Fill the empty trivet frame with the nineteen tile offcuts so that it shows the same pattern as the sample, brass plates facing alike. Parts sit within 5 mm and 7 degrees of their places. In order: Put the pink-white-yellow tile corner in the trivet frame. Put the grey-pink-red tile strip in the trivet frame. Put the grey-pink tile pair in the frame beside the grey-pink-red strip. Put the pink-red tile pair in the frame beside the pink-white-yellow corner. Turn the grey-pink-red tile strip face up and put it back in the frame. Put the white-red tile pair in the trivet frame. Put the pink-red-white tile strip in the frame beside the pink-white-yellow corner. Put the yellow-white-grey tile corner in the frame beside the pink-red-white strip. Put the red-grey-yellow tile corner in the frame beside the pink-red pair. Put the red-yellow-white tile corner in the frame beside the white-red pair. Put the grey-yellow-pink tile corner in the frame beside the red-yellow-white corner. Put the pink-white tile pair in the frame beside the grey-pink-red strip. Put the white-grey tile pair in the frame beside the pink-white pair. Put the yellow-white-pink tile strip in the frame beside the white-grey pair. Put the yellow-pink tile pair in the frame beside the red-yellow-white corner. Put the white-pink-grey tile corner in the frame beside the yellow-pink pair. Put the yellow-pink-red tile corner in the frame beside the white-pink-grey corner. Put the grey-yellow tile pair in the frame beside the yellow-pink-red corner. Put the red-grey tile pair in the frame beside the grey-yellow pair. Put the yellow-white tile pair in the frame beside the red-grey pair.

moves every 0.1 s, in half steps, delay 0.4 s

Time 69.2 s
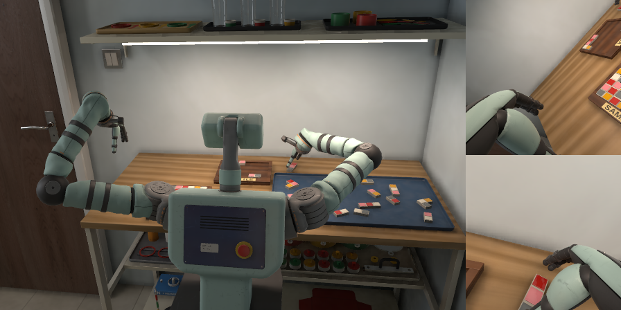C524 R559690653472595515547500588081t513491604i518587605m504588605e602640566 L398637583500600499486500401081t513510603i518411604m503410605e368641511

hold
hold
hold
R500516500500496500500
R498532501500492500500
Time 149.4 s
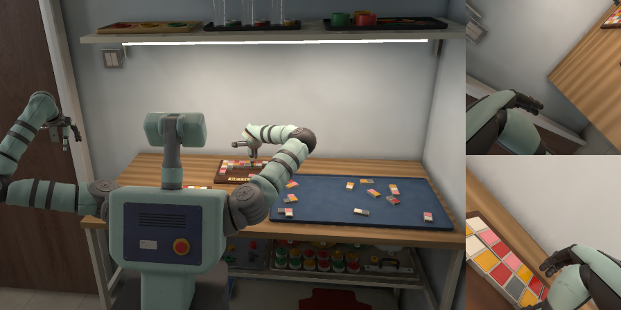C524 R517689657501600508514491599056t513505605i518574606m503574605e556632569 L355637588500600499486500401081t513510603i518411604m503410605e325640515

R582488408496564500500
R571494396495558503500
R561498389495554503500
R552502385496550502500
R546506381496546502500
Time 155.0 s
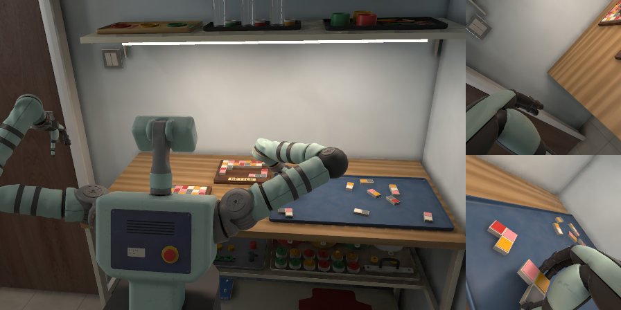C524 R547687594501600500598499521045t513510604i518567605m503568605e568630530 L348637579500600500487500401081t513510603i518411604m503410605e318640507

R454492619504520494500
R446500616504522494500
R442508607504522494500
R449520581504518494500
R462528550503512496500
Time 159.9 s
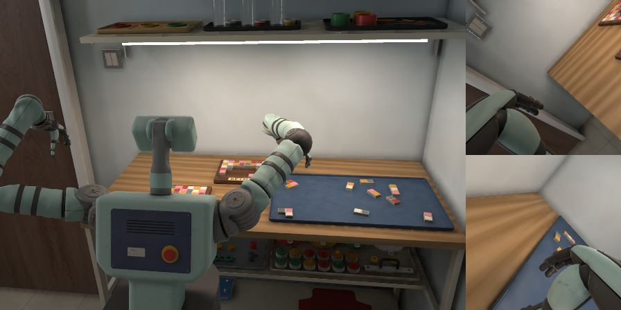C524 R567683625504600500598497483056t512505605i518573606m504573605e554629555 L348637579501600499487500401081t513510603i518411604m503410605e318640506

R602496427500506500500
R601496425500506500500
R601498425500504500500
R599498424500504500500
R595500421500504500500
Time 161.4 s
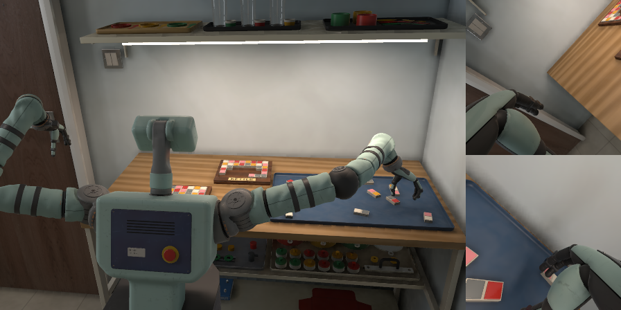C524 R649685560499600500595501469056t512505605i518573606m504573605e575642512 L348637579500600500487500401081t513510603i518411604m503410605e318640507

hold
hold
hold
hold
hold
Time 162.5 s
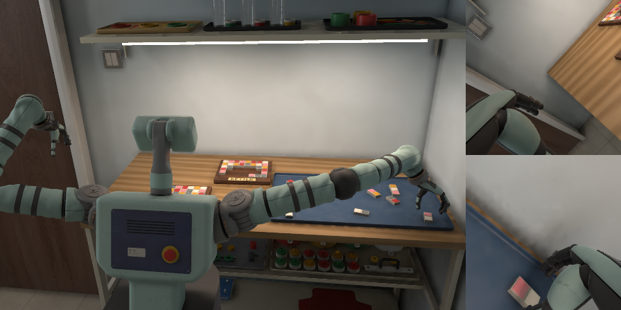C524 R660688549500600500595500468056t512505605i518573606m504573605e576643513 L348637579500600499487500401081t513510603i518411604m503410605e318640507

R496504497t500506500i500495500m500494500
R496512497t500511500i500490500m500489500
R498514496t500512500i500489500m500489500
R497512499t500503500i500498500m500499500
R497516499498500501500t501507499i500496499m500498499
R499520498t500502500i500497500m500498500
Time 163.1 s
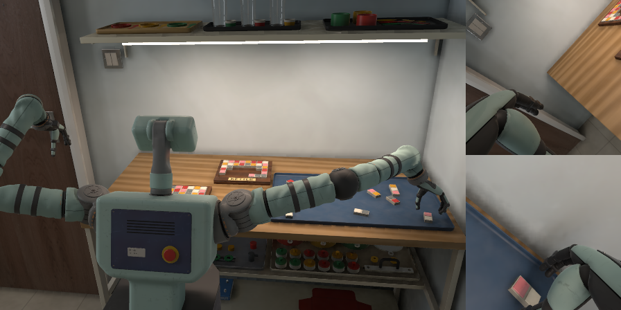C524 R660689549500600500595500468051t512507605i518571606m504571605e576643513 L348637579500600499487500401081t513510603i518411604m503410605e318640507

R499512498t500501500m500498500
Rt500504500i500495500m500497500
Rt500501500i500499500m499500500
R496494497m500499500
Rt500499500i500502500
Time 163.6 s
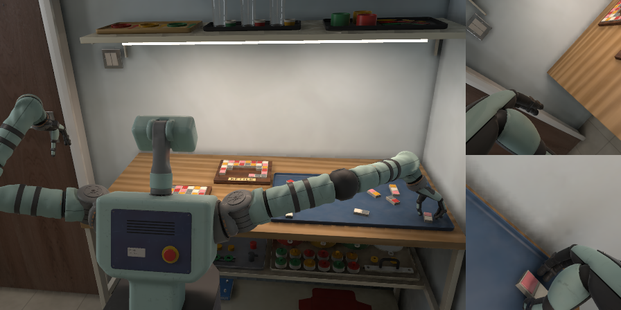C524 R660695549500600499595500468033t513517604i518562605m504563605e576644514 L348637579500600499487500401081t513510603i518411604m503410605e318640507

hold
Rt500502500i500497500m500498500
Rt500505500i500495500m500495500
Ri500495500
Rt500504500i500495500m500495500
Rt500502500i500495500m500495500
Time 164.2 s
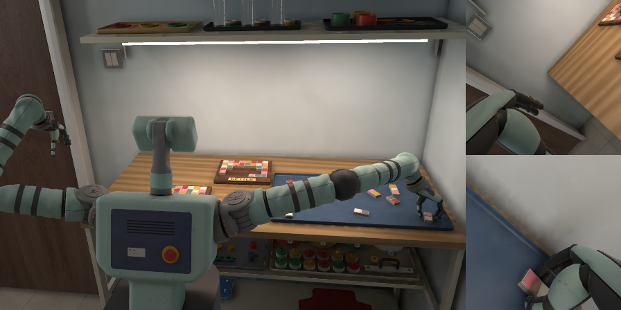C524 R660695549499600500595500468031t513518604i518561605m504561605e576644514 L348637579500600499487500401081t513510603i518411604m503410605e318640507

Rt500501500i500499500m499500500
Rt500506499i500497499m500500499
Rt501510497i499495498m500499499
Rt501510497
R496488497t501510497i499493498m500496499
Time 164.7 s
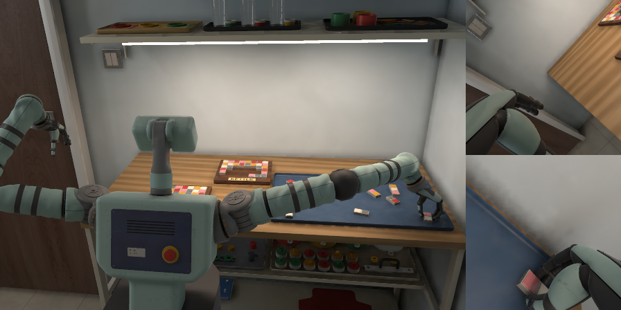C524 R660695548500600500595500468022t513521605i518555606m504556606e576644514 L348637579500600499487500401081t513510603i518411604m503410605e318640507

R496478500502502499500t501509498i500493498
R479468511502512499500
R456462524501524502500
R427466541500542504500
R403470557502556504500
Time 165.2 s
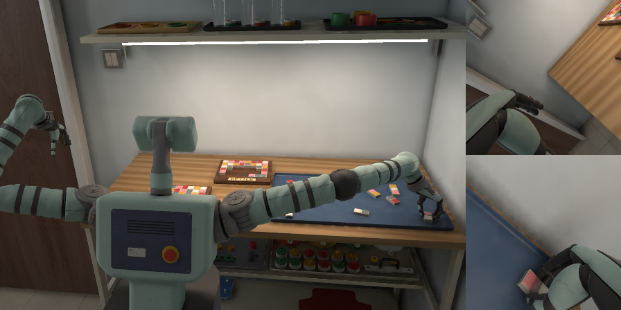C524 R660693549500600500594500467020t513523604i517556605m504556605e576644513 L348637579500600499487500401081t513510603i518411604m503410605e318640507

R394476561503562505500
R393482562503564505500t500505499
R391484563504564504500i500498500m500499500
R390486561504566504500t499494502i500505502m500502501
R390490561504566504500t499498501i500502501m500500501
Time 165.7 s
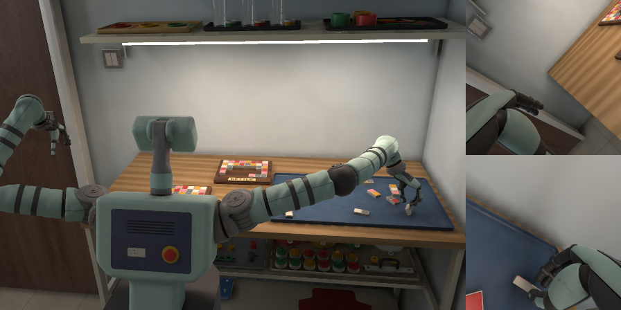C524 R640686561498600503573504432008t514531603i517549604m504553604e574641518 L348637579500600499487499401081t513510603i518411604m503410605e318640507

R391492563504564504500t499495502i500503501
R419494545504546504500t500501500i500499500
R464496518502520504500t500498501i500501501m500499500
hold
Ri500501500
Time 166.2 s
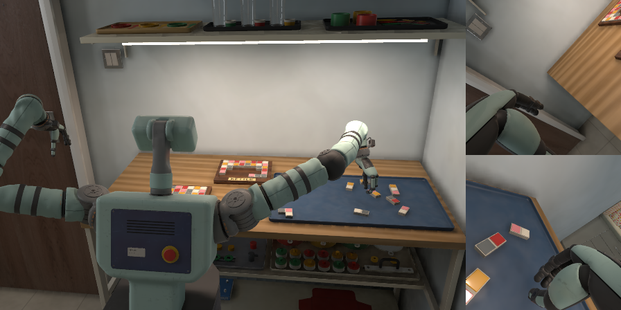C524 R610683580499600509520509402011t513529604i517551605m504553605e569636535 L348637579500600499487500401081t513510603i518411604m503410605e318640507

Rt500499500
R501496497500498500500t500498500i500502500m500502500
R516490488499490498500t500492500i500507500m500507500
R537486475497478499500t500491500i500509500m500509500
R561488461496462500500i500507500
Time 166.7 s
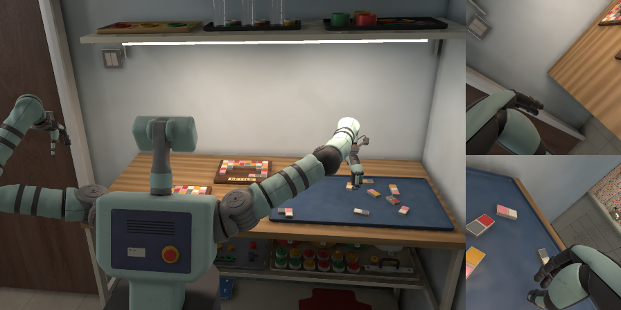C524 R606683583499599510511510401013t513527605i518552605m504552605e568636537 L348637579500600500487500401081t513510603i518411604m503410605e318640507

R579492452495452498500
R586498448494448496500
R588504447496446496500
R588510447495446494500
R582516448495448494500
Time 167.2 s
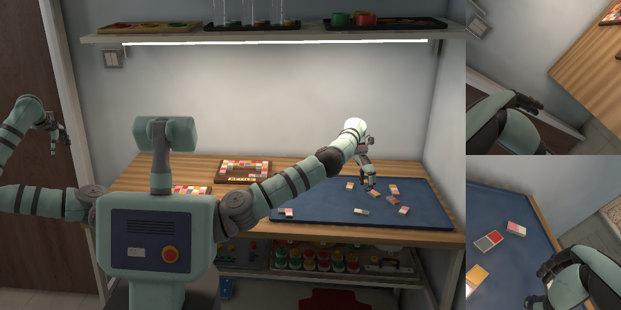C524 R619681575497600506537507407030t513518604i518561605m504561605e570636532 L348637579500600499487500401081t513510603i518411604m503410605e318640507

R564524459497458495500
R542528472500472496500
R520518486501486497500
hold
hold
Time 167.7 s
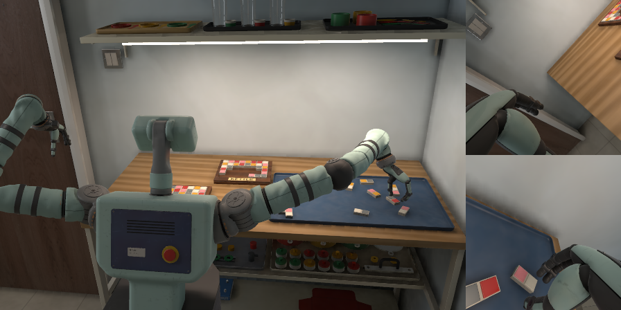C524 R641686561499600500575501434031t513518604i518561605m504561605e574641519 L348637579500600500487500401081t513510603i518411604m503410605e318640507

hold
R499514498499500498500
R499532498
R499530498
R499518498
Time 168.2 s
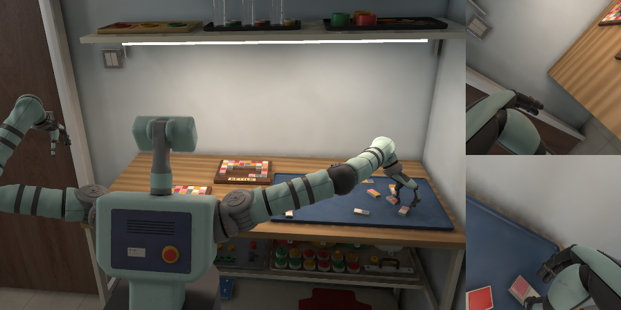C524 R644688560500600500579500439031t513518604i518561605m504561605e575642517 L348637579500600499487500401081t513510603i518411604m503410605e318640507

R497506499
hold
hold
hold
Rt500506500i500495500m500495500
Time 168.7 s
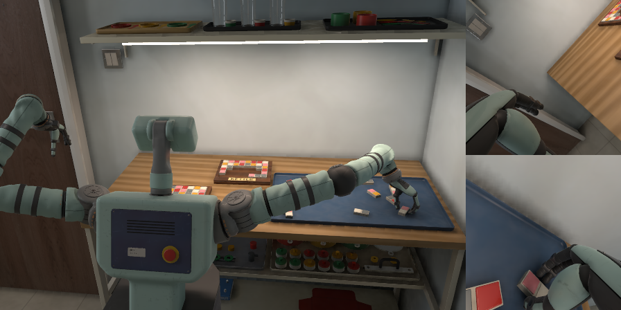C524 R644695560500600500579500439031t513518604i518561605m504561605e575643518 L348637579500600499487500401081t513510603i518411604m503410605e318640507

hold
Rt500506500i500495500
Rt500505500i500495500m500495500
Rt500500499i500499500m500499500
Rt500504499i500497499
Rt501509497i500495498m500499499
Rt501511498m500498499
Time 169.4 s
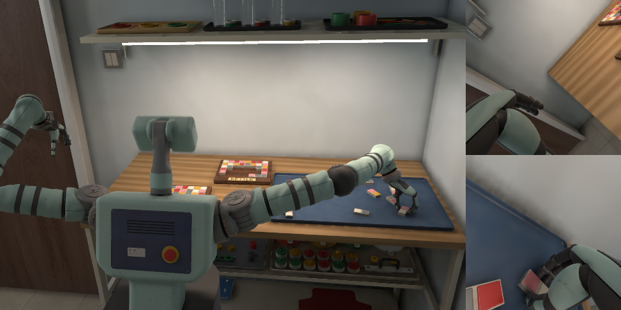C524 R644695560500600500579500439022t513522605i518557606m504557605e575643518 L348637579500600499487500401081t513510603i518411604m503410605e318640507

R498492496i500494499m500497499
R498484496t501509498
R487472504500506500500
R467462519503518501500
R439462535504536503500
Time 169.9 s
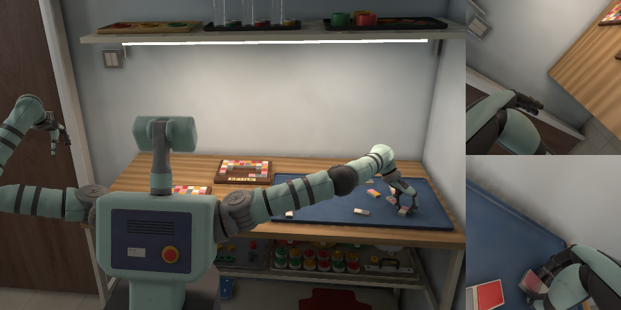C524 R644695560500600500579500439020t513524604i518556605m504557605e575643518 L348637579500600499487500401081t513510603i518411604m503410605e318640507

R410466552504554503500
R393472562504564504500
R387478565504568504500
R385482566506568504500
R383486565506568504500
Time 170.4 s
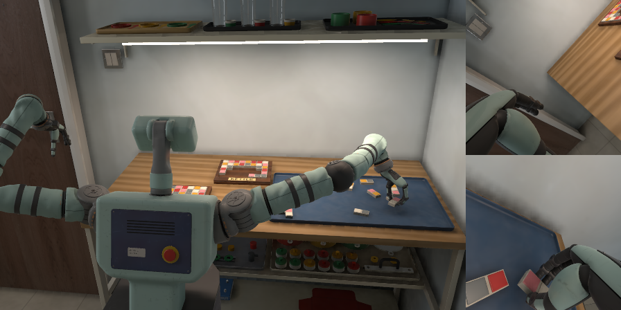C524 R632687568499600502561502421020t513524604i518556606m504557605e573640524 L348637579500600500487500401081t513510603i518411604m503410605e318640507

R383488565506570504500e462486568
R384490564507570501500e466490562
R384492564507570501500e469498551
R384496564507568501500e477508543
R384496567506568499500e478512538
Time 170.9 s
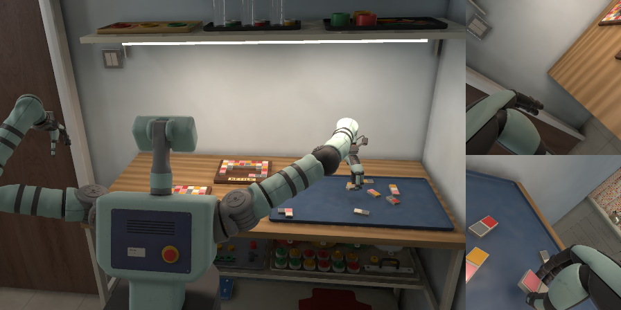C524 R601683587501600509500509400020t513524604i518556606m504557605e566635542 L348637579500600499487500401081t513510603i518411604m503410605e318640507

R383498565506570499500
R383500565506570499500
R385500566505570497500
R385502566505570497500
R384504567504570496500
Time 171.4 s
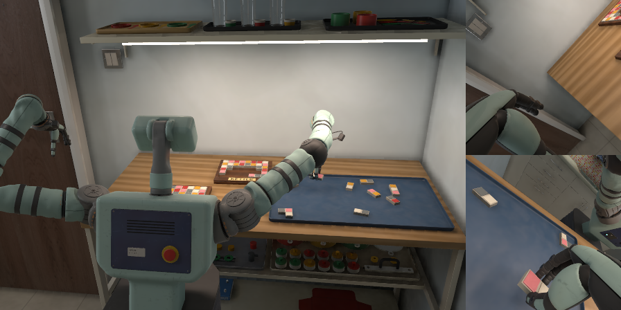C524 R569682607511599511440516422020t513524604i518556606m504557605e560637552 L348637579500600499487500401081t513510603i518411604m503410605e318640507

R384506569504570496500
R384508569504570496500
R398514560504560496500
R422520545504546498500
R451516527502530499500
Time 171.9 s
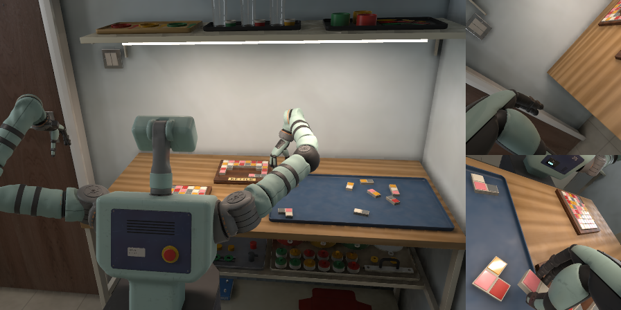C524 R538683626522597504406522475020t513524604i518556606m504557605e555646562 L348637579500600499487500401081t513510603i518411604m503410605e318640507

R479506511503514501500
hold
hold
hold
hold
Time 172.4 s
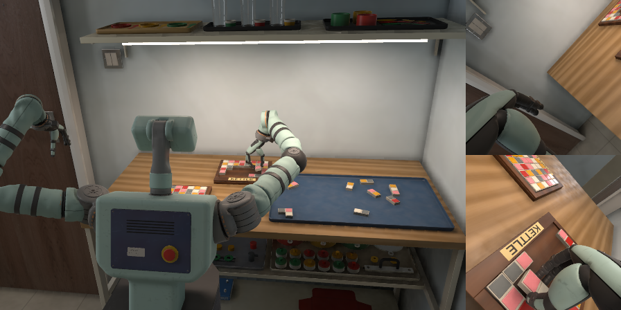C524 R520687637525597496404526511020t513524604i518556606m504557605e548651569 L348637579500600499487500401081t513510603i518411604m503410605e318640507

R501498497
R504500496
hold
hold
R501496497
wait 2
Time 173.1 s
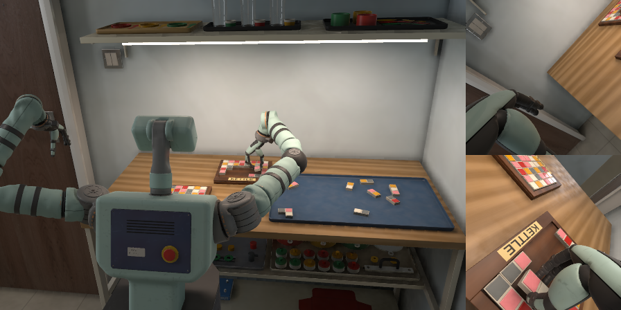C524 R521688637525597497404525512020t513524604i518556606m504557605e549652569 L348637579500600499487500401081t513510603i518411604m503410605e318640507

R499502498500502500500
R497506499498504501500
R497512499
R499518498
R501512497
R503504496
R503498496
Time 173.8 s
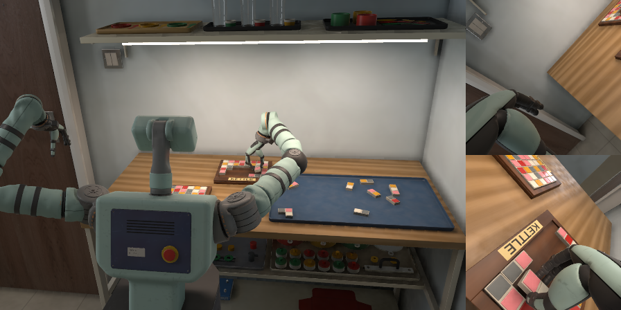C524 R520689637524597496404525513020t513524604i518556606m504557605e548653569 L348637579500600499487500401081t513510603i518411604m503410605e318640507

R503496496
Rt501508498i499493498m500496499
hold
R501498497
hold
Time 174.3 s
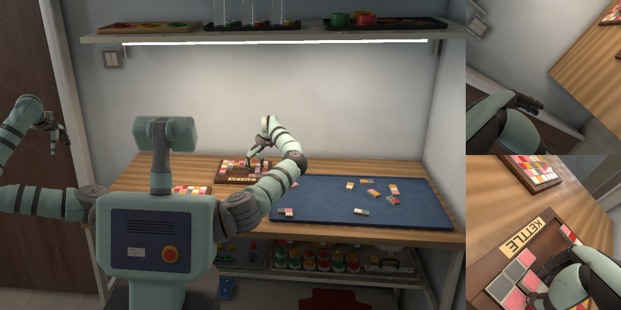C524 R521692637524597496404525513020t513524604i518556606m504557605e549654569 L348637579500600499487500401081t513510603i518411604m503410605e318640507

Rt500507498i500495498m500498499
Rt500503500i500498500m500499500
R501496497t500499500i500501500m500501500
Ri500501500
Rt500498500i500502500m500502500
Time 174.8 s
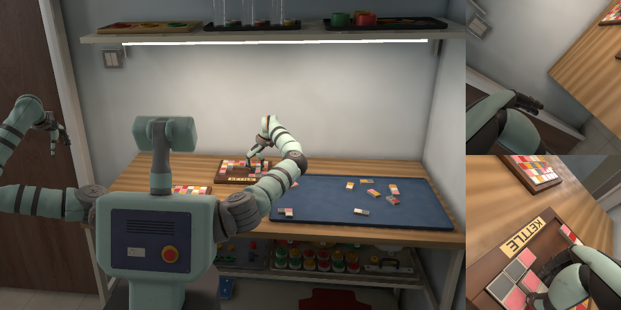C524 R521692637524597496404525513020t513523604i517556605m503556605e549654569 L348637579500600499487500401081t513510603i518411604m503410605e318640507

Rt500498500i500503500m500503500
Rt500496500i500504500m500504500
Rt500497500
hold
hold
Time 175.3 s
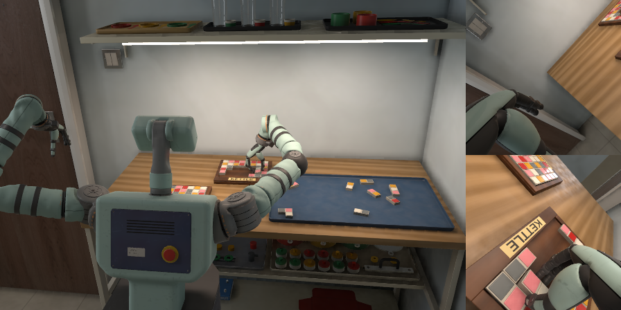C524 R521692637524597496404525513024t513521605i517558605m503558605e549654569 L348637579500600499487500401081t513510603i518411604m503410605e318640507

hold
R504496496
R509496496
R509498496
R507498496
R504492498
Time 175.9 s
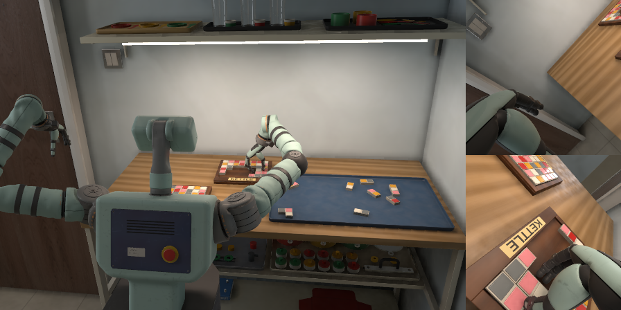C524 R521692637524597496404525513031t512518605i517561605m503561605e549654569 L348637579500600499487500401081t513510603i518411604m503410605e318640507

R501488497
R499482498
R502476495500498500500
R519472479501492502500
R541470462502484504500
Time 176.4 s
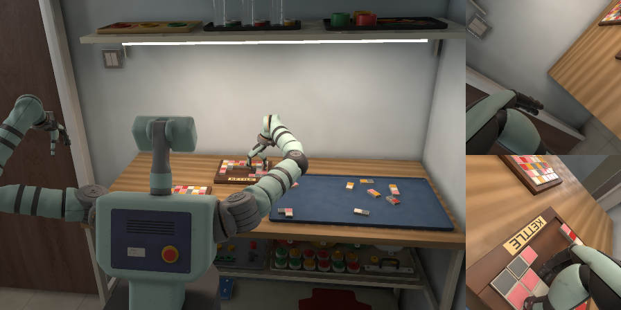C524 R522691637524597496404525513031t512518605i517561605m503562605e549653568 L348637579500600499487500401081t513510603i518411604m503410605e318640507

R567474438501472506500
R587480419499462507500
R599486411497458508500
R600490410497458508500
R599492411497458508500
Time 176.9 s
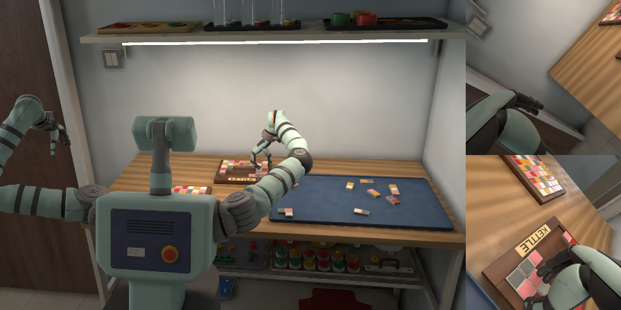C524 R531684629522597500403522501031t512518605i517561605m503562605e556649562 L348637579501600499487500401081t513510603i518411604m503410605e318640507

R598494409495458507500
R598496409495456507500
R599496411495456507500
R599498411494458505500
R599502411494458505500
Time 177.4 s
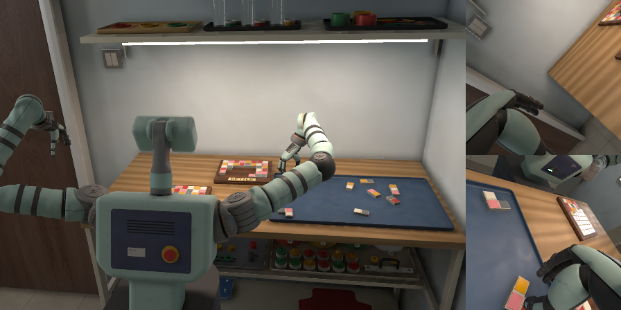C524 R557682605514599506409515462031t512518605i517561605m503562605e568645542 L348637579500600499487500401081t513510603i518411604m503410605e318640507

R599504411494458505500e498464470
R597504412493458504500e493460477
R597506412492456502500e494472483
R595510413492458502500
R580516427494466501500
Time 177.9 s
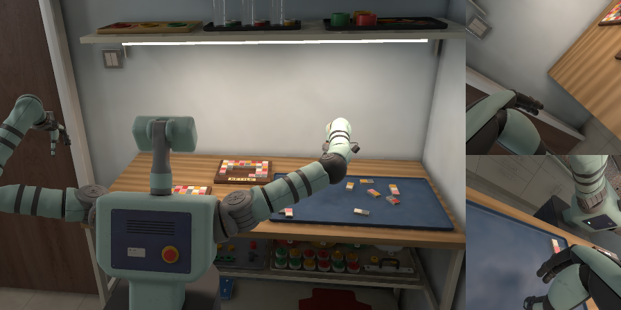C524 R584683580504600506431507428031t512518605i517561605m503562605e571638529 L348637579500600499487500401081t513510603i518411604m503410605e318640507

R558520446496474500500
R532512471
R510500488497496499500
hold
hold
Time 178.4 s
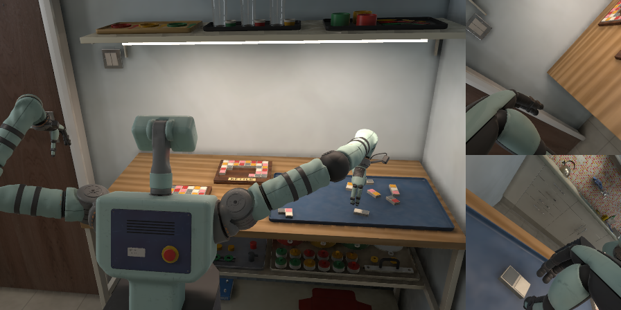C524 R606688560499600501458501409031t512518605i517561605m503562605e572635524 L348637579500600499487500401081t513510603i518411604m503410605e318640507

hold
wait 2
R496496497
hold
hold
R496514497501500497500
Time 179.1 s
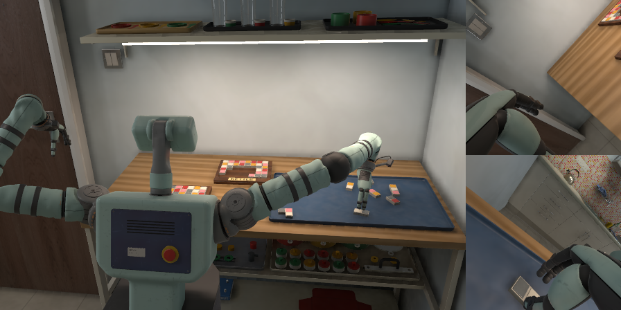C524 R608688558499600500460500408031t512518605i517561605m503562605e572635524 L348637579500600499487500401081t513510603i518411604m503410605e318640507

R496530497
R499528498
R499520498500498500500
hold
R498498496
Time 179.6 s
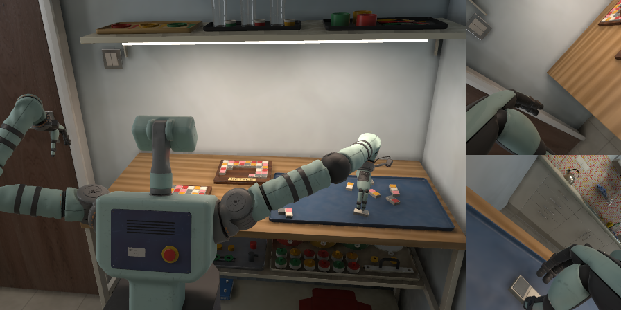C524 R607691558501600500460500408031t512518605i517561605m503562605e573637523 L348637579500600499487500401081t513510603i518411604m503410605e318640507

hold
hold
Rt500504500i500497500m500497500
Rt500506500i500494500m500495500
Rt500506500m500495500
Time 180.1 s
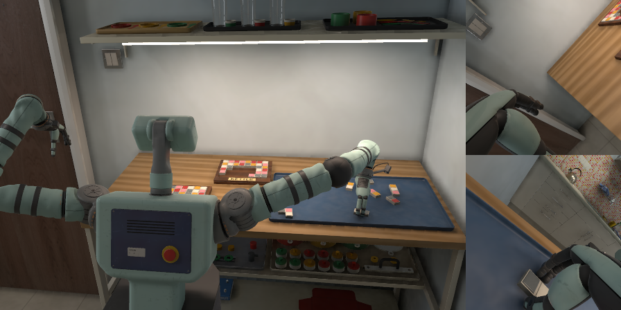C524 R607695558501600500461500408031t512518605i517561605m503562605e573638523 L348637579500600500487500401081t513510603i518411604m503410605e318640507

Rt500505500i500494500m500495500
Rt500500499i500499500m500495500
Rt500504499i500497499m500499499
Rt501509497i500495498m500499498
Rt501512497i500494498m500499499
Rm500498499
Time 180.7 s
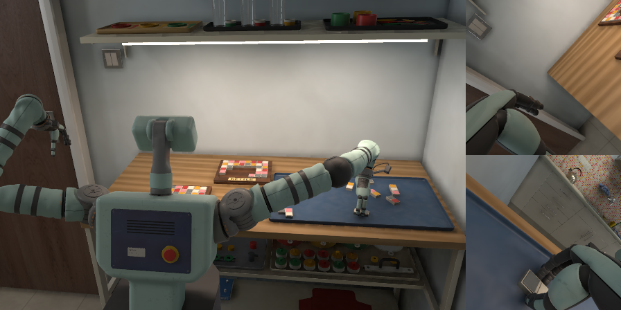C524 R607695558501600500461500408022t513522605i517556606m503556606e573638523 L348637579500600499487500401081t513510603i518411604m503410605e318640507

R499488498t501509498
R496478500m500497499
R481466512502504499500
R462460528502508499500
R436462547504514498500
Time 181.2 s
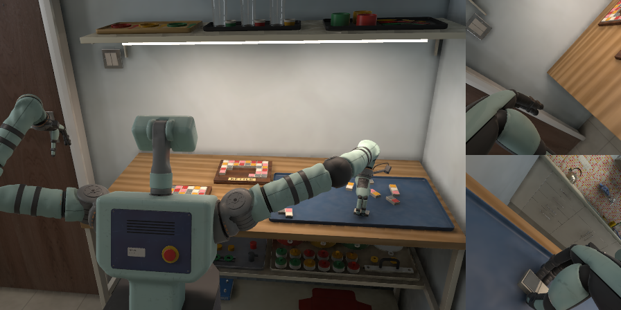C524 R607695558501600500461500408020t513524604i518556605m503557605e573638523 L348637579500600499487500401081t513510603i518411604m503410605e318640507

R414468565505520497500
R405474574507524496500
R403480575507526496500
R403486575508528498500e495518540
R401488576508530498500
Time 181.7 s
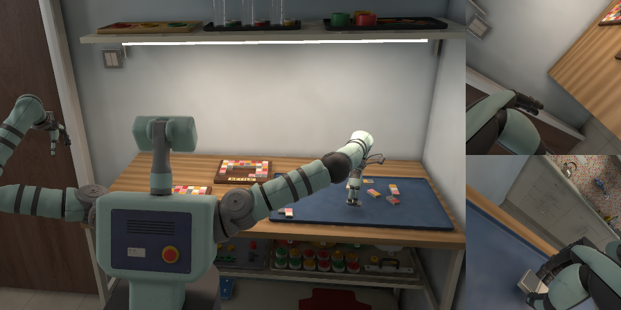C524 R597687567502600502453503412020t513523604i518556605m503556605e571635525 L348637579500600499487500401081t513510603i518411604m503410605e318640507

R403490575507534496500
R401492576507536496500
R402496578507538496500
R402498578504540496500
R402498578504542496500
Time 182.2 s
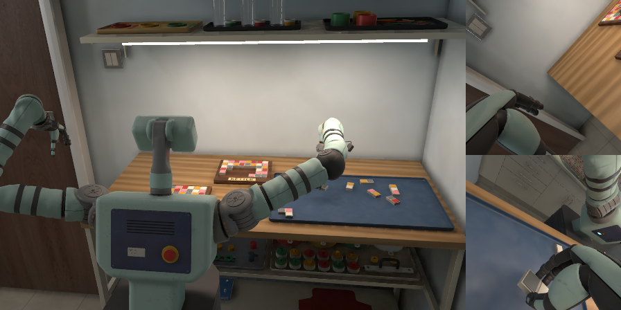C524 R571683589508599507432511427020t513523604i518556605m503556605e569638536 L348637579500600499487500401081t513510603i518411604m503410605e318640507

R402500578506544495500
R402502578506546495500
R402504578504550496500
R402508578504552494500
R406510576504550494500
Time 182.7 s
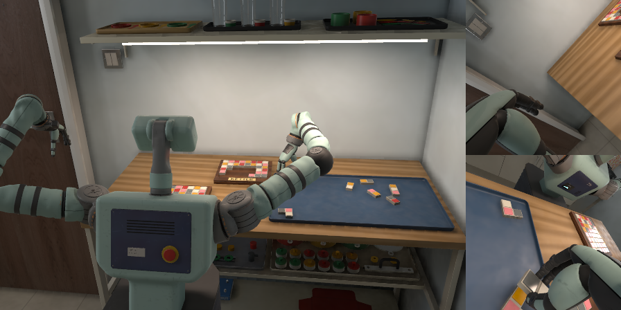C524 R545682612517598506411518457020t513523604i518556605m503556605e562643552 L348637579500600499487500401081t513510603i518411604m503410605e318640507

R424516562504542496500
R448520544503530496500
R472512521502516499500
R493504504503506501500
hold
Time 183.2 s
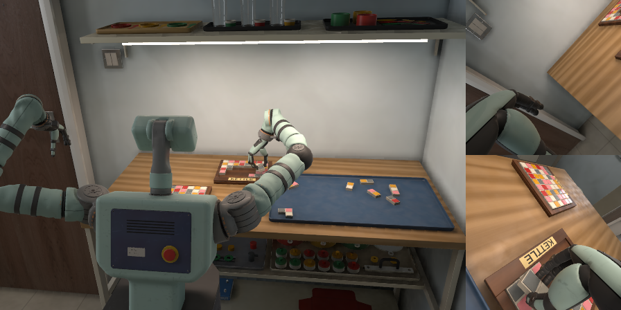C524 R519685633525597498403525501020t513523604i518556605m503556605e548647568 L348637579500600499487500401081t513510603i518411604m503410605e318640507

hold
hold
hold
R502498499
hold
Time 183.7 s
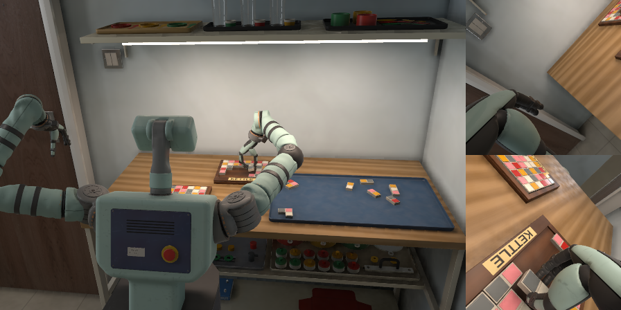C524 R514687638526597496404526511020t513523604i518556605m503556605e546648570 L348637579500600500487500401081t513510603i518411604m503410605e318640507

hold
R502504499
R503510501
R502516499
R501518497
R500510496
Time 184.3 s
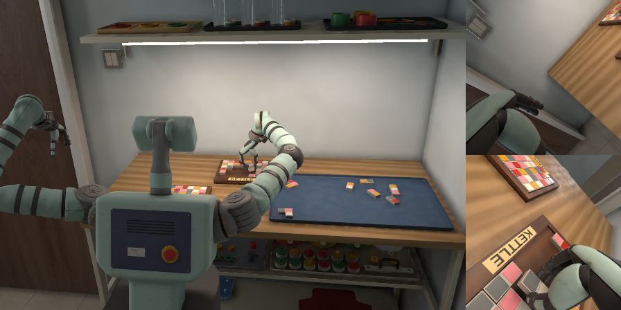C524 R514688638526597496404526511020t513523604i518556605m503556605e545649570 L348637579500600499487500401081t513510603i518411604m503410605e318640507

R502502495
R504498494
R504498491
hold
hold
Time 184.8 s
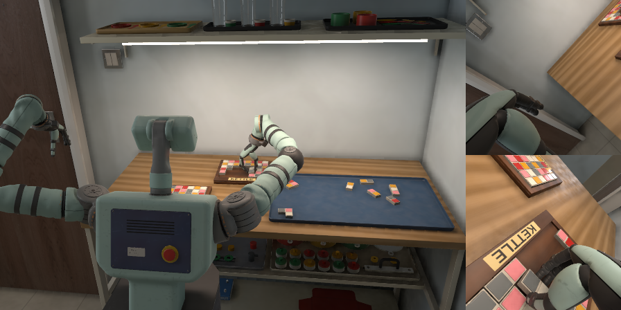C524 R514692638526597496404526511020t513523604i518556605m503556605e546651570 L348637579500600499487500401081t513510603i518411604m503410605e318640507

R501496497
hold
hold
hold
Rt500504499i500497499m500498499
Rt499500500i500499500m500499500
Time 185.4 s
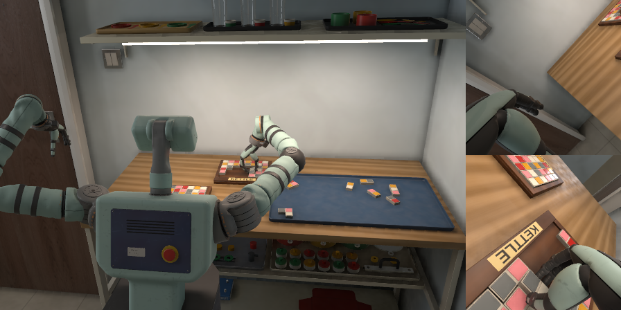C524 R515692637526597496404526511020t513523604i518556605m503556605e547651570 L348637579500600499487500401081t513510603i518411604m503410605e318640507

R501496497t500499500i500501500m500501500
Rt500499500i500502500m500502500
Rt500498500i500503500m500503500
Rt500497500i500503500m500503500
hold
Rt500497500i500502500
Rm500501500
